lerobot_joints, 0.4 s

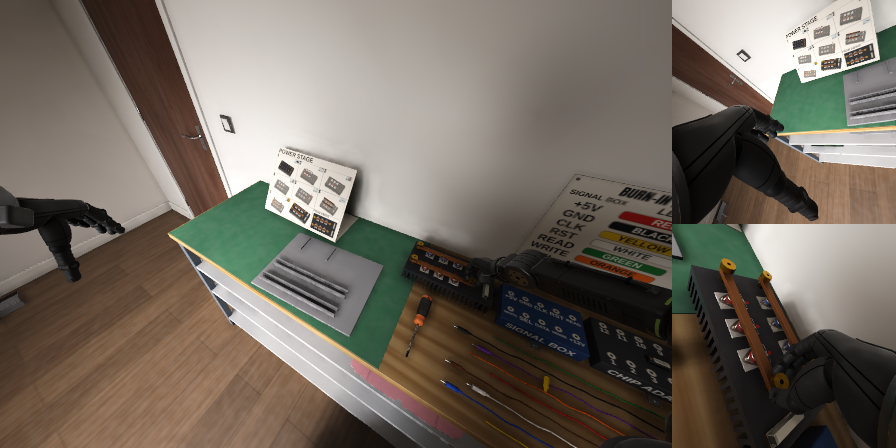R joints 55 80 -83 90 61 -29 35, 492 -483 80, -2 0 -100, 99 -11 -2, 13, tips 11 27 104, 20 52 105, 6 54 105, -8 33 51, -18 33 46. L joints 156 84 -130 127 86 -80 42, 425 331 404, 0 0 -100, -100 0 0, 81, tips 13 10 103, 18 -89 104, 3 -90 105, -11 -90 102, -24 -88 86. Torso joints 837. Base. Camera 137 -11 664, 75 -10 -65, -13 -99 0
{"right_j1.pos": 54.6, "right_j2.pos": 80.0, "right_j3.pos": -83.5, "right_j4.pos": 90.2, "right_j5.pos": 60.8, "right_j6.pos": -28.8, "right_j7.pos": 34.8, "right_grip.pos": 16, "right_thumb_x.pos": 11.3, "right_thumb_y.pos": 27.3, "right_thumb_z.pos": 103.6, "right_index_x.pos": 20.0, "right_index_y.pos": 51.6, "right_index_z.pos": 104.9, "right_middle_x.pos": 5.6, "right_middle_y.pos": 54.2, "right_middle_z.pos": 104.8, "right_ring_x.pos": -7.9, "right_ring_y.pos": 33.2, "right_ring_z.pos": 50.6, "right_little_x.pos": -17.6, "right_little_y.pos": 32.8, "right_little_z.pos": 46.1, "left_j1.pos": 156.5, "left_j2.pos": 84.4, "left_j3.pos": -130.2, "left_j4.pos": 126.9, "left_j5.pos": 85.7, "left_j6.pos": -79.8, "left_j7.pos": 41.9, "left_grip.pos": 100, "left_thumb_x.pos": 12.6, "left_thumb_y.pos": 10.4, "left_thumb_z.pos": 103.3, "left_index_x.pos": 17.7, "left_index_y.pos": -89.0, "left_index_z.pos": 104.3, "left_middle_x.pos": 3.3, "left_middle_y.pos": -89.5, "left_middle_z.pos": 105.3, "left_ring_x.pos": -10.5, "left_ring_y.pos": -90.1, "left_ring_z.pos": 102.1, "left_little_x.pos": -23.7, "left_little_y.pos": -87.9, "left_little_z.pos": 85.7, "t1.pos": 836.6, "forward.pos": 0.0, "left.pos": 0.0, "turn_left.pos": 0.0}

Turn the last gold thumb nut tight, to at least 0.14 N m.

{"right_j1.pos": 52.3, "right_j2.pos": 71.3, "right_j3.pos": -77.2, "right_j4.pos": 93.9, "right_j5.pos": 35.8, "right_j6.pos": -67.0, "right_j7.pos": 96.6, "right_grip.pos": 0, "right_thumb_x.pos": 13.9, "right_thumb_y.pos": 38.7, "right_thumb_z.pos": 100.1, "right_index_x.pos": 19.0, "right_index_y.pos": 46.1, "right_index_z.pos": 103.2, "right_middle_x.pos": 4.6, "right_middle_y.pos": 46.1, "right_middle_z.pos": 101.8, "right_ring_x.pos": -7.9, "right_ring_y.pos": 33.7, "right_ring_z.pos": 48.6, "right_little_x.pos": -17.4, "right_little_y.pos": 32.8, "right_little_z.pos": 45.0, "left_j1.pos": 156.4, "left_j2.pos": 84.3, "left_j3.pos": -130.2, "left_j4.pos": 126.8, "left_j5.pos": 85.7, "left_j6.pos": -79.6, "left_j7.pos": 42.0, "left_grip.pos": 100, "left_thumb_x.pos": 12.6, "left_thumb_y.pos": 10.4, "left_thumb_z.pos": 103.3, "left_index_x.pos": 17.7, "left_index_y.pos": -89.0, "left_index_z.pos": 104.3, "left_middle_x.pos": 3.3, "left_middle_y.pos": -89.5, "left_middle_z.pos": 105.3, "left_ring_x.pos": -10.5, "left_ring_y.pos": -90.1, "left_ring_z.pos": 102.1, "left_little_x.pos": -23.7, "left_little_y.pos": -87.9, "left_little_z.pos": 85.7, "t1.pos": 836.6, "forward.pos": -0.1, "left.pos": 0.0, "turn_left.pos": 0.0}
